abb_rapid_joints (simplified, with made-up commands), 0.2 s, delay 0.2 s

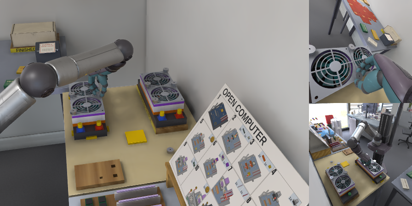R joints 10 52 47 55 2 88 -95, 572 202 98, 0 -1 -100, -50 87 0, 16, tips 15 32 123, 23 63 124, 5 62 124, -10 40 63, -21 39 57. Torso joints 501. Base. Camera 246 -1001 848, 36 76 -54, 91 -41 2
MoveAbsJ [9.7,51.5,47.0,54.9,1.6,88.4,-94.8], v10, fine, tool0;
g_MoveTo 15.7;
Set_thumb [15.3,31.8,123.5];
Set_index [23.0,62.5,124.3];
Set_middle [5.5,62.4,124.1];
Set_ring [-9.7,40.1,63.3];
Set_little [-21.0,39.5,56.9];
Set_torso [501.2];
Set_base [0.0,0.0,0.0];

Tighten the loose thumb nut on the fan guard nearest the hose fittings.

MoveAbsJ [13.9,45.8,45.8,64.6,5.8,75.2,-84.8], v200, fine, tool0;
g_MoveTo 0.0;
Set_thumb [18.0,58.4,112.4];
Set_index [22.0,49.5,120.3];
Set_middle [5.5,49.4,119.1];
Set_ring [-9.7,40.2,58.7];
Set_little [-20.0,40.5,54.0];
Set_base [-0.1,0.0,0.0];
